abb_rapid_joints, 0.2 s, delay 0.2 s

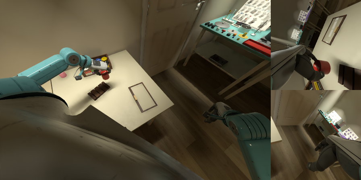R joints 23 33 -33 126 11 -93 48, 445 -199 142, 1 0 -100, 99 -10 1, 33, tips 16 14 124, 15 79 125, 6 44 74. L joints -28 58 27 118 68 -52 -40, 385 439 147, 22 23 -95, -74 67 0, 27, tips 15 -18 124, 15 -76 125, 7 -45 63. Torso joints 327. Base. Head 31 57. Camera 121 36 619, 46 28 -84, 52 -85 0
T_ROB_R: MoveAbsJ [22.9,32.7,-32.7,126.2,11.0,-92.6,47.9], vmax, fine, tool0;
T_ROB_R: g_MoveTo 32.7;
T_ROB_R: Set_thumb [15.7,14.0,124.2];
T_ROB_R: Set_index [14.7,79.4,125.0];
T_ROB_R: Set_middle [6.4,43.9,73.8];
T_ROB_L: MoveAbsJ [-27.6,57.6,26.6,118.4,68.2,-52.3,-39.5], vmax, fine, tool0;
T_ROB_L: g_MoveTo 27.5;
T_ROB_L: Set_thumb [15.3,-17.6,124.4];
T_ROB_L: Set_index [15.1,-75.6,125.4];
T_ROB_L: Set_middle [6.7,-44.6,63.0];
Set_torso [327.2];
Set_base [0.0,0.0,0.0];
Set_head [31.5,57.3];

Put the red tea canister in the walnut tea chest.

T_ROB_R: g_MoveTo 32.6;
T_ROB_R: Set_thumb [15.5,14.2,124.2];
T_ROB_R: Set_middle [6.4,43.9,74.0];
T_ROB_L: MoveAbsJ [-22.5,57.5,27.0,109.0,59.8,-52.8,-28.0], vmax, fine, tool0;
T_ROB_L: g_MoveTo 12.1;
T_ROB_L: Set_thumb [16.3,-30.9,122.4];
T_ROB_L: Set_index [16.3,-62.7,123.5];
Set_base [0.1,-0.1,0.0];
